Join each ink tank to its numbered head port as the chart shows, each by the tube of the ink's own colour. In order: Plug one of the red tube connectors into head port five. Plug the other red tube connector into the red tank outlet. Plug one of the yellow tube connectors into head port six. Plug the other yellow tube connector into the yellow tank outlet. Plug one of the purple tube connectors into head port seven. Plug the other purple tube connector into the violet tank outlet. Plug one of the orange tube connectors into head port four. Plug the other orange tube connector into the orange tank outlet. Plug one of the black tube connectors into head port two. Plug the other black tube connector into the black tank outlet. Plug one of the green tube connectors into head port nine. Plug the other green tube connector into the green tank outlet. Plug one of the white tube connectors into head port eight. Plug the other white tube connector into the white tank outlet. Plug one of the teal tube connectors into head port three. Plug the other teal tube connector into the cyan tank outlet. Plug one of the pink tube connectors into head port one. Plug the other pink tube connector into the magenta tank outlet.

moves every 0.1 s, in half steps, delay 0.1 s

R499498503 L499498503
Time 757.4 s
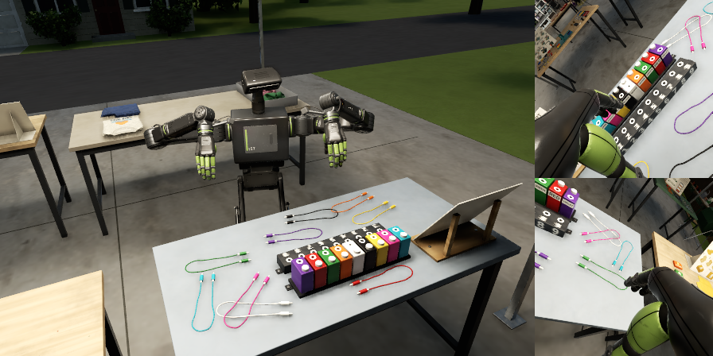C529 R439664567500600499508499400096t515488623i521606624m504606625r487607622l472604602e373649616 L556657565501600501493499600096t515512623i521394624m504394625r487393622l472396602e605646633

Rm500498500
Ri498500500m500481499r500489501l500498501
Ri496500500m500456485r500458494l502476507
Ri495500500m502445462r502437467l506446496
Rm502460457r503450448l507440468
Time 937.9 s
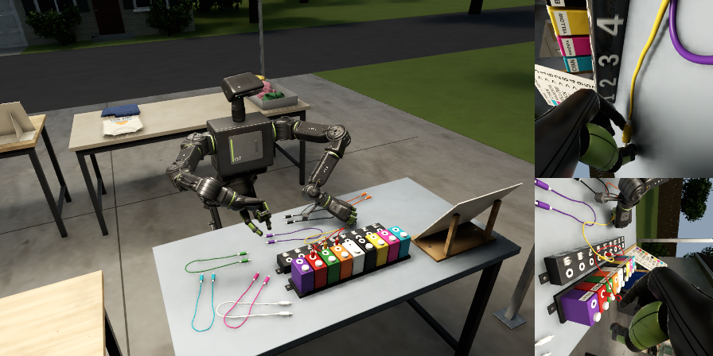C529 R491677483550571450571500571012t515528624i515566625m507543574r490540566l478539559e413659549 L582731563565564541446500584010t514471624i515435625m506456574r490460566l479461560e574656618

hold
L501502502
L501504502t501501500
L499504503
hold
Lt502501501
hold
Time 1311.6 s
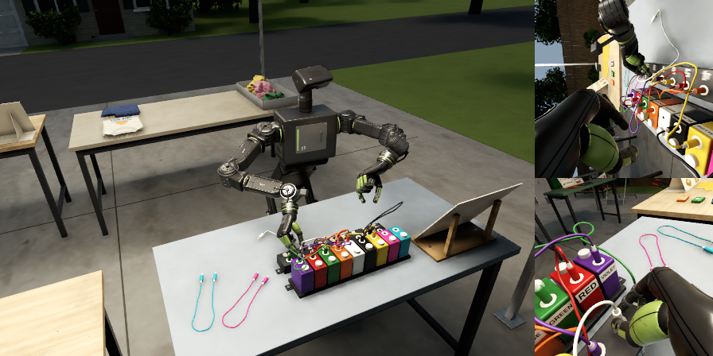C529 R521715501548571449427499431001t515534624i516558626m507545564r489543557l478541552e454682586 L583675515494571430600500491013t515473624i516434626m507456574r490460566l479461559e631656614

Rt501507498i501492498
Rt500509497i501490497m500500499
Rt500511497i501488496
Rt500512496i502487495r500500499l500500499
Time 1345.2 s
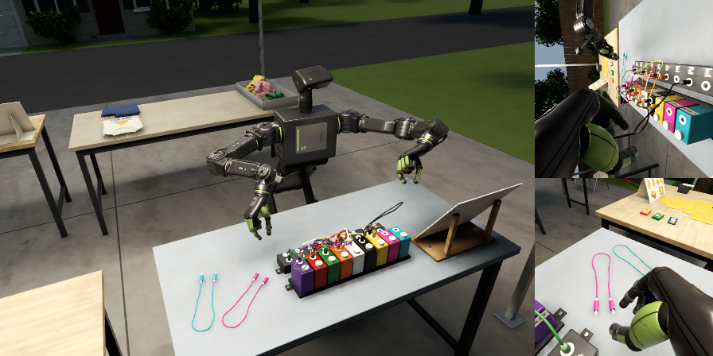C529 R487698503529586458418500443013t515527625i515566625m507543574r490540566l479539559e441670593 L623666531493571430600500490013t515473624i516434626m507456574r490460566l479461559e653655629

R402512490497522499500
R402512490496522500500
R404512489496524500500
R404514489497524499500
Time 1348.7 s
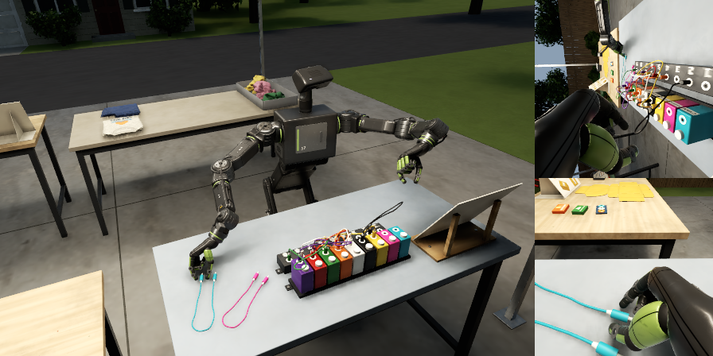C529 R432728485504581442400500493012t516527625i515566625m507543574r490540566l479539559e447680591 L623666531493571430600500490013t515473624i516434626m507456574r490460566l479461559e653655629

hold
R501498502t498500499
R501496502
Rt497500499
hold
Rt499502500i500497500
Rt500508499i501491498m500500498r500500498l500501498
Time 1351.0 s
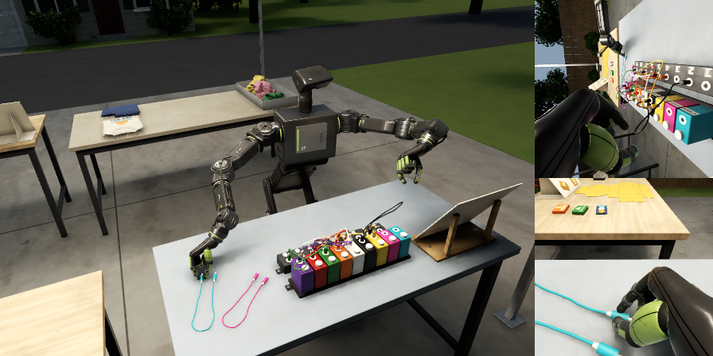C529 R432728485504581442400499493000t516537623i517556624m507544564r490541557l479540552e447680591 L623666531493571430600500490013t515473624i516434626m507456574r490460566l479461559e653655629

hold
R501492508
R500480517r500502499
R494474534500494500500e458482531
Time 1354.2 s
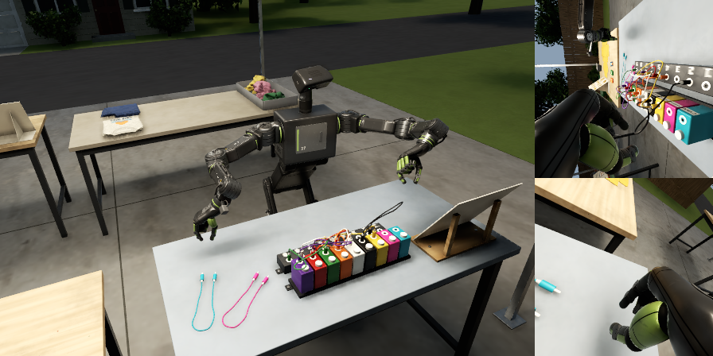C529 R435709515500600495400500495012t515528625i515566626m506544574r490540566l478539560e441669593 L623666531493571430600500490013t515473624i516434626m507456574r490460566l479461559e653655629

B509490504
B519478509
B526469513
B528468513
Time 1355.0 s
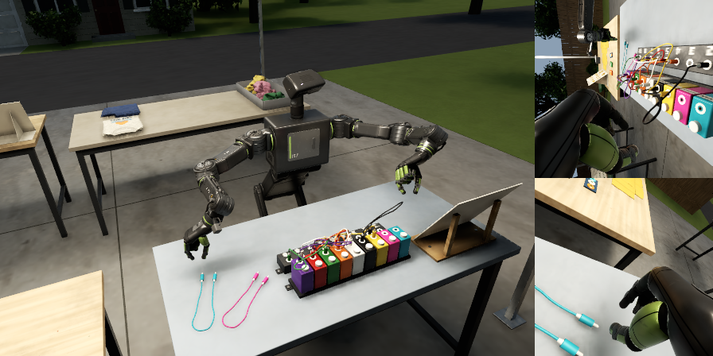C529 R431711491501600496400500490012t515528625i515566626m506544574r490540566l478539560e434669571 L618667515496572430600500494013t515473624i516434626m507456574r490460566l479461559e644655617

hold
hold
hold
hold
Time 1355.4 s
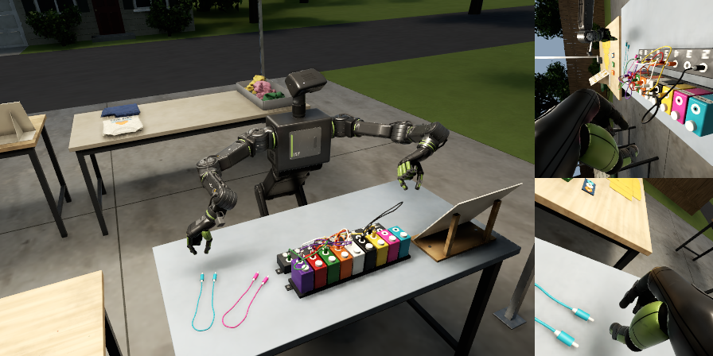C529 R433708494500600494400500490012t515528625i515566626m506544574r490540566l478539560e435669572 L620666519496571429600500495013t515473624i516434626m507456574r490460566l479461559e644655617

hold
hold
hold
R501516504
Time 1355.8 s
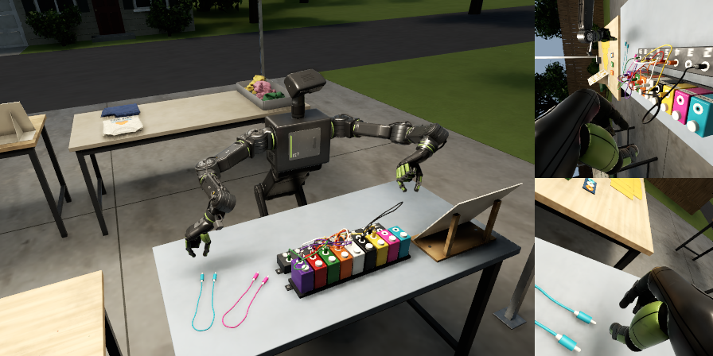C529 R432709493500600495400500490012t515528624i515566626m506544574r490540566l478539560e435669572 L619666518496571430600500494013t515473624i516434625m507456574r490460566l479461559e644655617

R501538504
R501544504
R501538504
R501522504
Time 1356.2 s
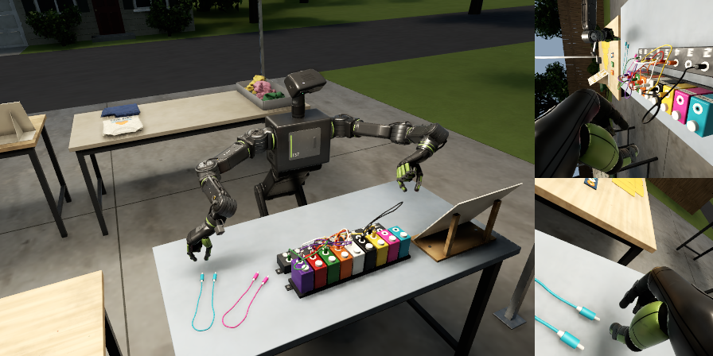C529 R432716494500600495400500490012t515528625i515566626m506544574r490540566l478539560e434672572 L619666518496571430600500494013t515473624i516434626m507456574r490460566l479461559e644655617

hold
hold
hold
R504504488
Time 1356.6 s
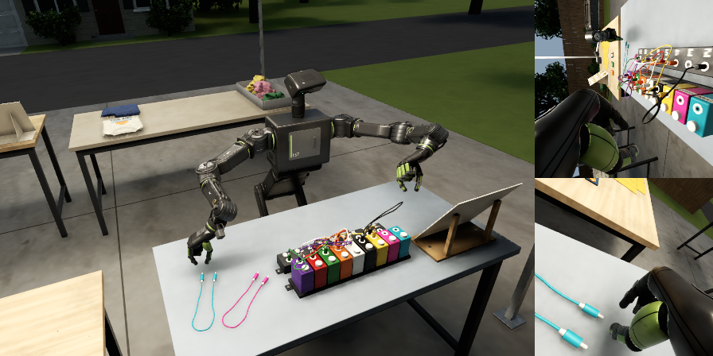C529 R432719494500600495400500490012t515528625i515566626m506544574r490540566l478539560e434673572 L619666518496571430600500494013t515473624i516434626m507456574r490460566l479461559e644655617

R505512474
R509518467497500499500
R507518467
R504520477498498501500
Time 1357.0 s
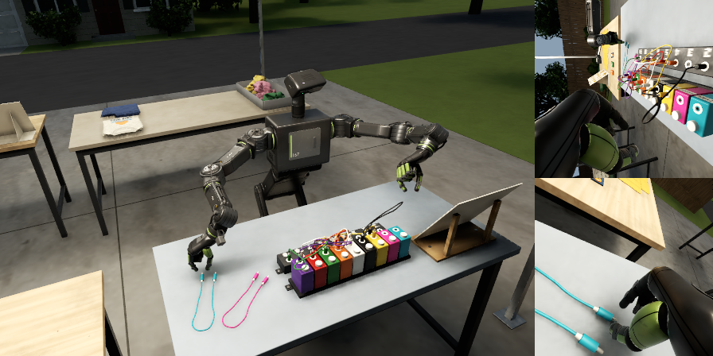C529 R433722488501600494400500490012t515528625i515566626m506544574r490540566l478539560e439674569 L619666518496571430600500495013t515473624i516434626m507456574r490460566l479461559e644655617

R502520489
R501518497
R503514501
R501508504
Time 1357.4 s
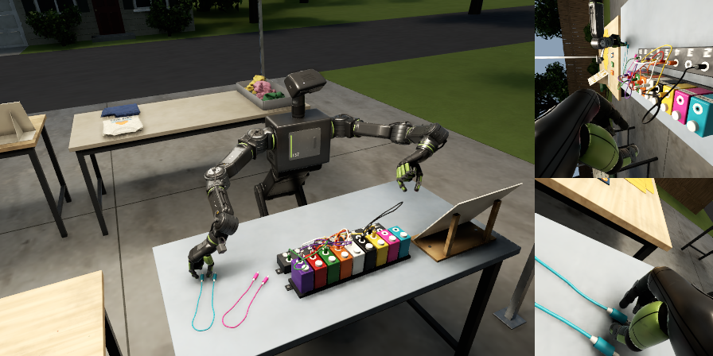C529 R434727485501600494401500490012t515528625i515566626m506544574r490540566l478539560e444676566 L619666518496571430600500494013t515473624i516434625m507456574r490460566l479461559e644655617

hold
hold
hold
R501500502
R501502502
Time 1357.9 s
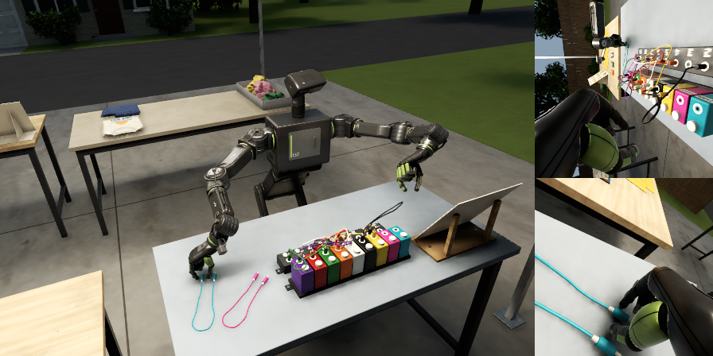C529 R434728485501600494401500490012t515528625i515566626m506544574r490540566l478539560e444677566 L619666518496571430600500494013t515473624i516434626m507456574r490460566l479461559e644655617

hold
R501502504
hold
Rt500499500
hold
R501498504
R501496504
Ri501500500
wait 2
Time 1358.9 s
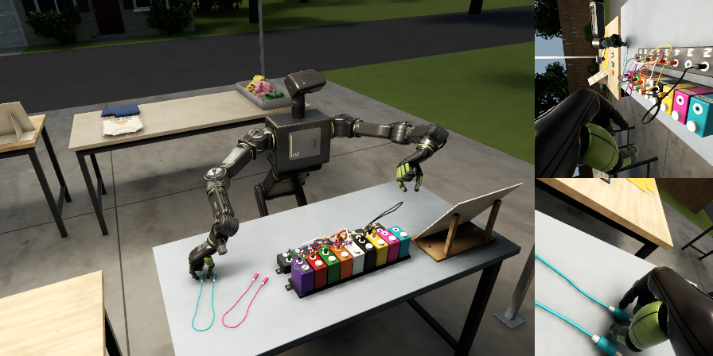C529 R434728485501600494401500490012t515527624i516566626m506543574r490540566l478539560e444677566 L619666518496571430600500494013t515473624i516434626m507456574r490460566l479461559e644655617

R501496502t500505500i500495500
hold
Rt500505500i500495500
Rt500504500i500494500
Rt500504500i500494500
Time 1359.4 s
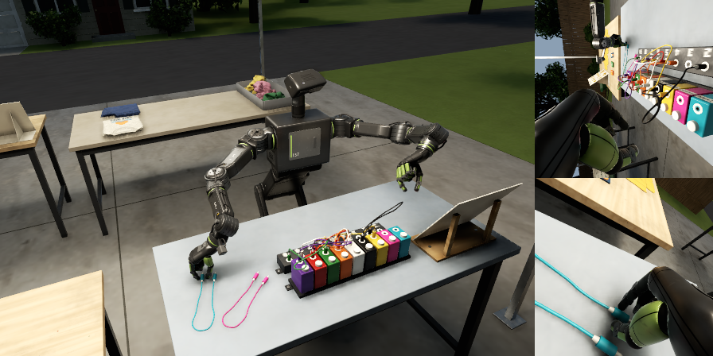C529 R434728485501600494401500490005t515532624i516562626m506543574r490540566l478539560e444677566 L619666518496571430600500494013t515473624i516434626m507456574r490460566l479461559e644655617

Rt500504500i500494500
Ri501496499
Rt501508497i502490496m500500498r500501498l501500498
Rt502514495i503485494m500500497r500500497
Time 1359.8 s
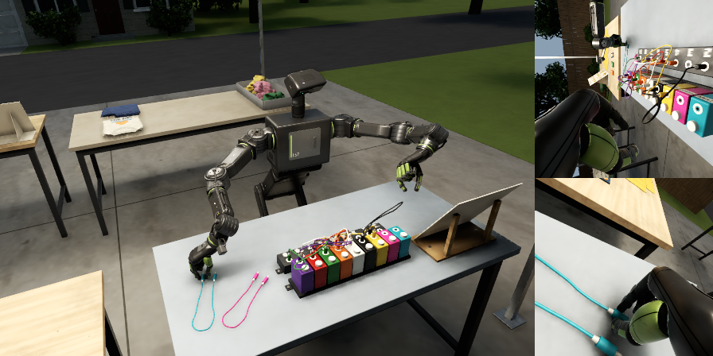C529 R434728485501600494401500490002t515534625i516558627m506543574r490540566l478539560e444677566 L619666518496571430600500494013t515473624i516434626m507456574r490460566l479461559e644655617

Rt502516494i503485494m500500497r500500497l501500497
Rt501517494i502485494m500500497r500500497
Rt502516494m500500497r500500497l500500498
Rt502516495i502484494m500500497r500500497l500500498
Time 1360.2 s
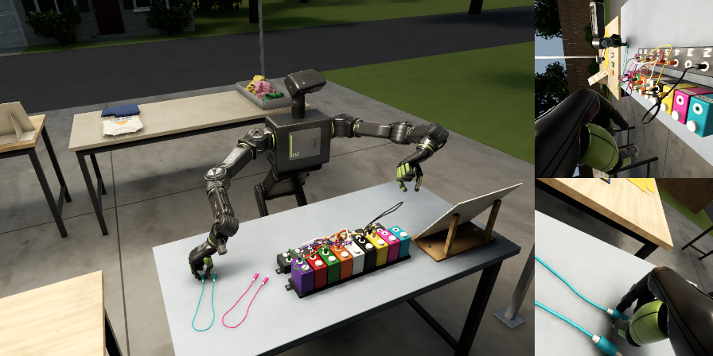C529 R434728485501600494401500490000t515535624i517557626m506543571r490540563l479539557e444677566 L619666518496571430600500494013t515473624i516434625m507456574r490460566l479461559e644655617

Rm500500497r500500497l500500498
hold
Rm500500497r500501497l500501498
hold
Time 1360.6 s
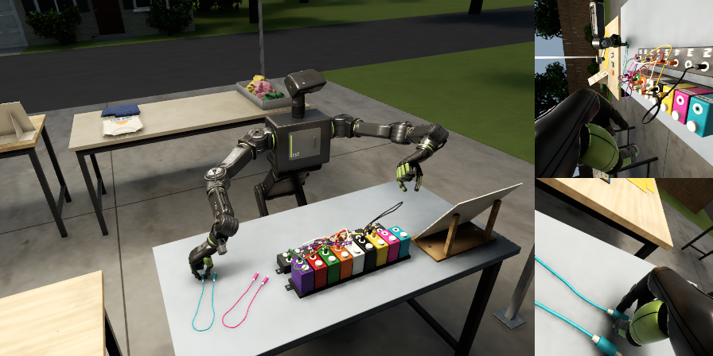C529 R434728485501600494401500490000t515535624i517557626m506544567r490540560l479539554e444677566 L619666518496571430600500494013t515473624i516434626m507456574r490460566l479461559e644655617

Rm500500497l500501498
Rm500501498r499501498l500501498
R501496504
R501486508
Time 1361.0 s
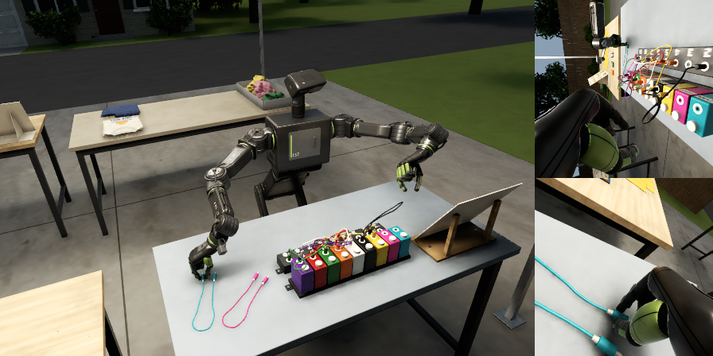C529 R434728485501600494401500490000t515535624i517557626m507544563r490541557l478541551e444677566 L619666518496571430600500494013t515473624i516434626m507456574r490460566l479461559e644655617

R498478518500498500500t504516495m500501499r500502499
R493480539500490500500
R488486558500480500500e425488552
R484490570499474498500
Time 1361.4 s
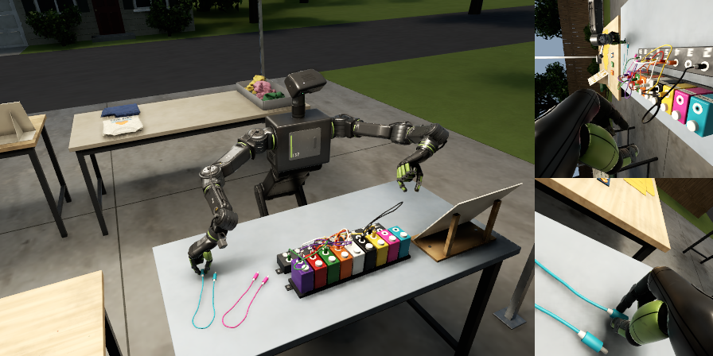C529 R433725490500600494401499484001t516535624i517557626m507545563r490543556l478541551e438676570 L619666517496571430600500494013t515473624i516434625m507456574r490460566l479461559e644655617

R485494574501472497500
R485494574502470499500
R488494569502466499500
R490494557502464499500
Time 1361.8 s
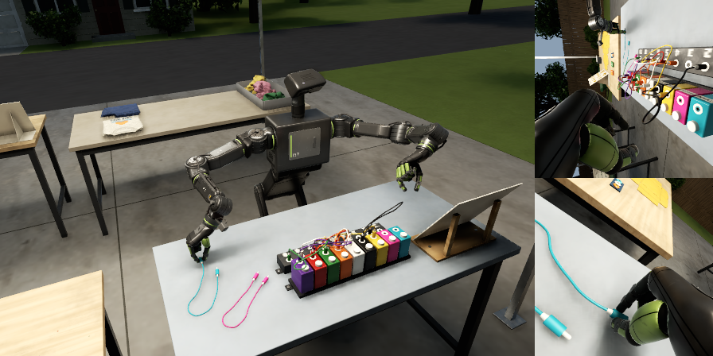C529 R429724505502600494407499463001t516535624i517557626m507546562r490543555l478541551e421672585 L619666518496571430600500494013t515473624i516434625m507456574r490460566l479461559e644655617

R491494544501466497500
R494496530501466497500
R498496518500464500500
R500498513500464500500
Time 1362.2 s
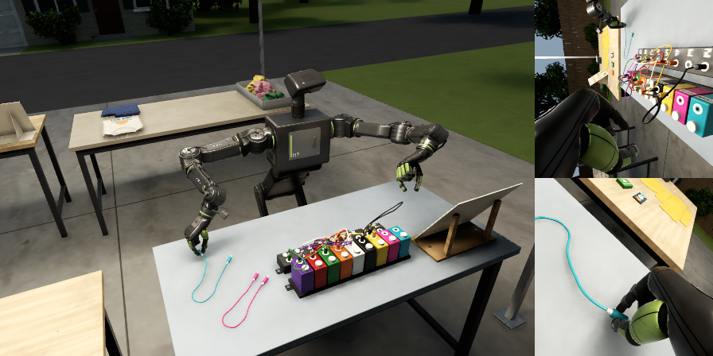C529 R427723514504600495420500440001t516535625i517557626m507546562r490543555l478541551e412667599 L619666518496571430600500494013t515473624i516434626m507456574r490460566l479461559e644655617

R500498511500464500500
R500496511499466498500
R498496511499466498500
R498496511500464500500
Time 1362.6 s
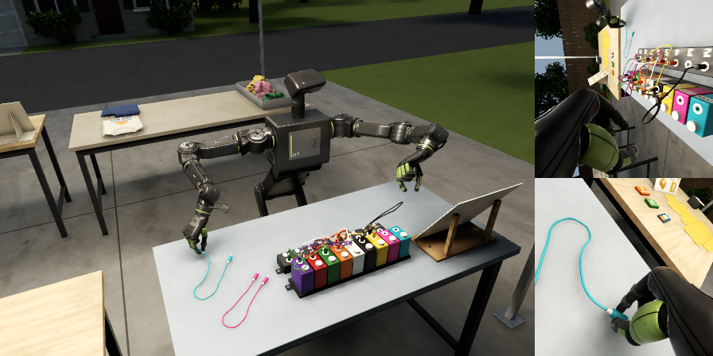C529 R427723515505600496439500421001t516535625i517557626m507546562r490543555l478541551e409664606 L619666518496571430600500494013t515473624i516434626m507456574r490460566l479461559e644655617

R500496511500464500500
R500498511499466498500
R500498511499466498500
R500496513500466500500
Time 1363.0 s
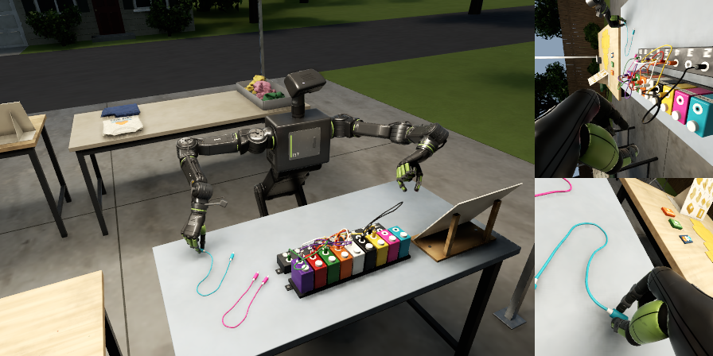C529 R427724517506600497462500407001t516535625i517557626m507546562r490543555l478541551e407661611 L619666518496571430600500494013t515473624i516434626m507456574r490460566l479461559e644655617

R500496513500464500500
R498498511500464500500
R500496511500464500500
R500496511500466500500e496504512
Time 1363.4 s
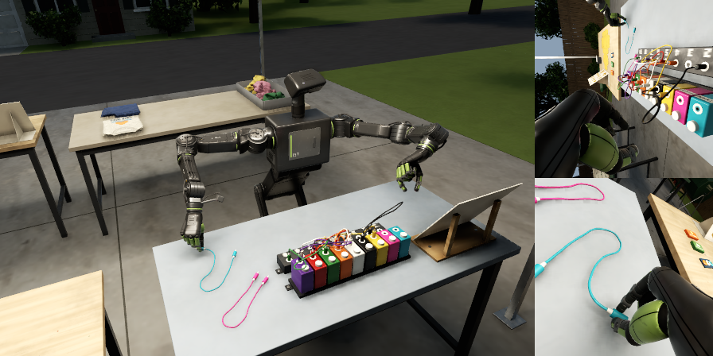C529 R427724520506600499489500401001t516535625i517557626m507546562r490543555l478541551e406659615 L619666518496571430600500494013t515473624i516434626m507456574r490460566l479461559e644655617

R498496511500466500500
R499498509499468498500
R499502509500472500500
R500512506500484500500
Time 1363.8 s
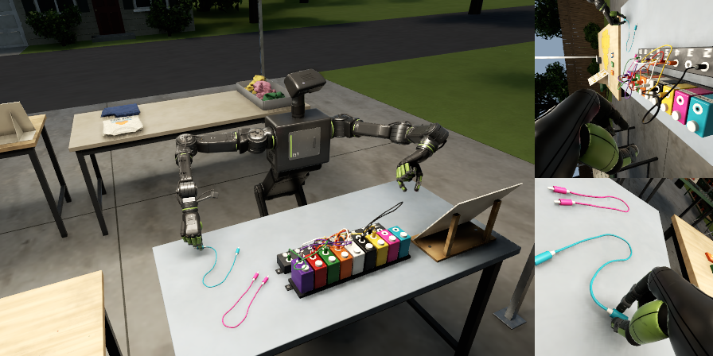C529 R426724521506600501513500401001t516535625i517557626m507546562r490543555l478541551e405660617 L619666518496571430600500494013t515473624i516434625m507456574r490460566l479461559e644655617

R501518504500494500500
R503514503
hold
hold
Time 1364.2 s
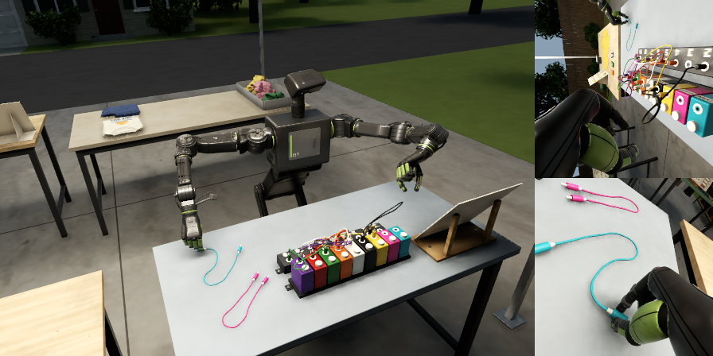C529 R426727522506600501518500402001t516535625i517557626m507546562r490543555l478541551e406660616 L619666518496571430600500494013t515473624i516434626m507456574r490460566l479461559e644655617

hold
hold
hold
R501498502t502513496i501488496
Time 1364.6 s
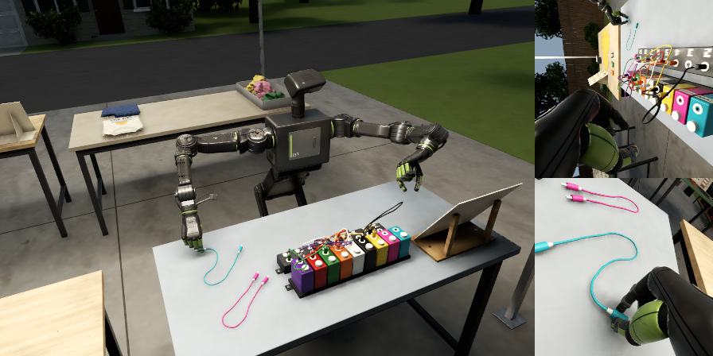C529 R426727522506600501518500402001t516535625i517557626m507546562r490543555l478541551e406660616 L619666518496571430600500494013t515473624i516434625m507456574r490460566l479461559e644655617

R501502504t501510497i500491497
R503502503499502509500t501508497i500492497
R505498502497506520500t501507498i501493498m500499501r500500501
R508498503495508527500t501506498i501494498m500499502l500500501
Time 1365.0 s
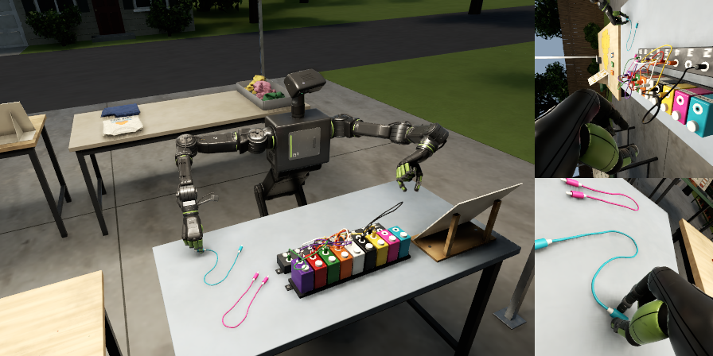C529 R426728522501600500517500401002t516535624i516557626m507545562r490543556l478541551e406660616 L619666518496571430600500494013t515473624i516434626m507456574r490460566l479461559e644655617

R508498503496510529500i501495498r500499502
R507498502497512531500t501505498m500500503r500499502l501499502
R507500502496512534500t500505499r500499502l501499502
R507500502496510534500i500495499m500500502r500499502
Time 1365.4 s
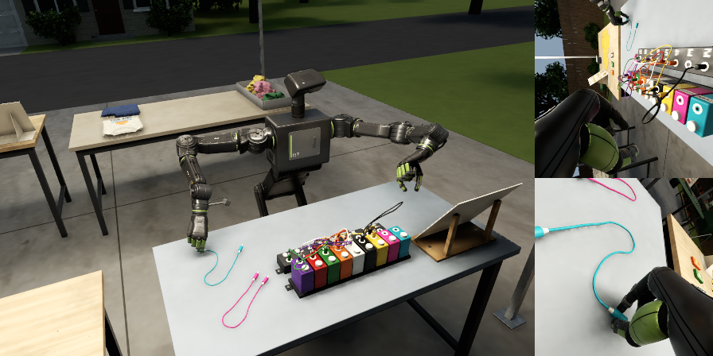C529 R427728522479598499508501400002t516534624i516558626m507544565r490542558l478541553e406660615 L619666518496571430600500494013t515473624i516434626m507456574r490460566l479461559e644655617

R507500502498510533500t500505499i500496499m500499502l500500502
R506500500499510532500r500500502
R506500500500510534500
R506500500500510534500m500500501
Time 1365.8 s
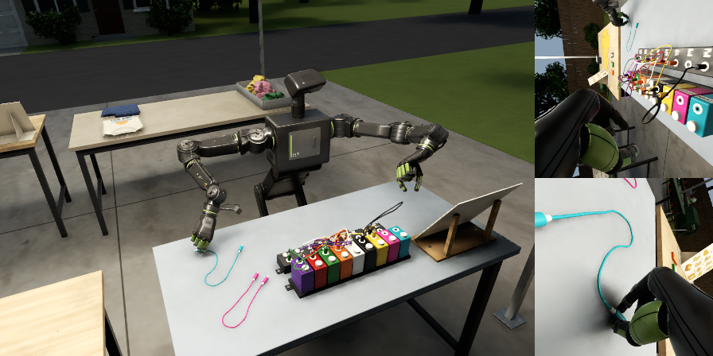C529 R427728522455590500500500400001t516534625i516558626m507544568r490541560l478540555e408663609 L619666518496571430600500495013t515473624i516434626m507456574r490460566l479461559e644655617

R507502502500510534500
R507502502502512533500
R507502502502512533500
R504502500502510529500
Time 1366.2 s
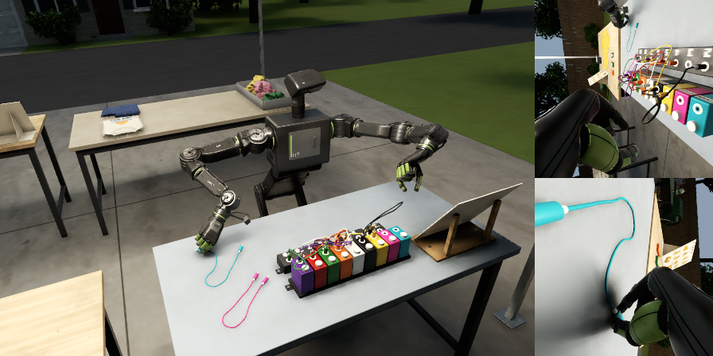C529 R427728522435576506491500400001t516534624i516558626m507544568r490542561l478540555e412669600 L619666518496571430600500494013t515473624i516434626m507456574r490460566l479461559e644655617

R504500500502506523500
R503498501500504513500
hold
R501498502501500502500
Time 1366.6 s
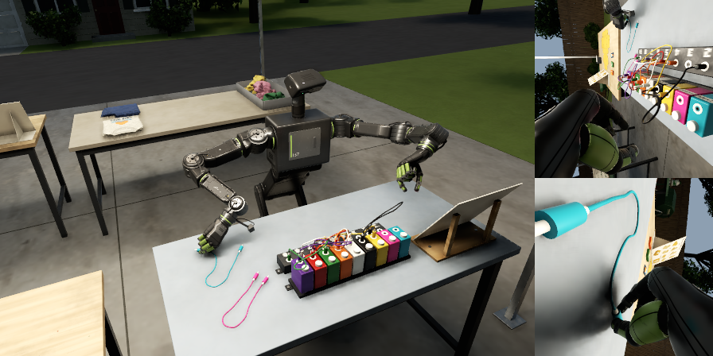C529 R428728521426566510487500401001t515534624i516558626m507544568r490542561l478540555e415673593 L619666518496571430600500494013t515473624i516434626m507456574r490460566l479461559e644655617

hold
hold
hold
R501498504
hold
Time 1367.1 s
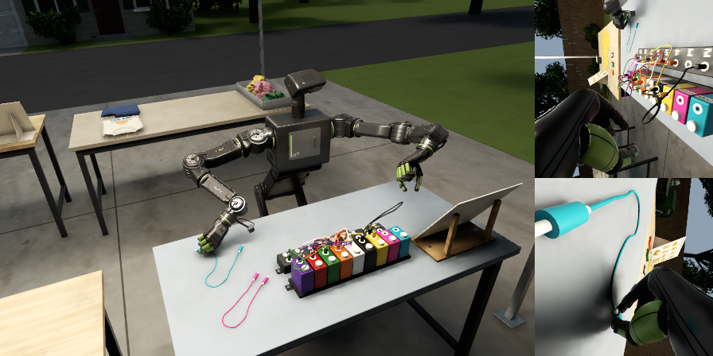C529 R428728521425565510487500401001t515534624i516558626m507544568r490542561l478540555e416673593 L619666518496571430600500494013t515473624i516434625m507456574r490460566l479461559e644655617

R501502502
hold
hold
hold
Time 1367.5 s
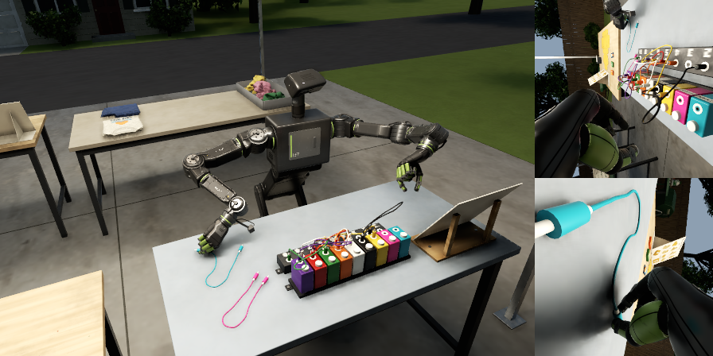C529 R428729521425565510487500401001t515535624i516558626m507544568r490542561l478540555e416673593 L619666518496571430600500494013t515473624i516434626m507456574r490460566l479461559e644655617

R501504502
hold
R501504504
hold
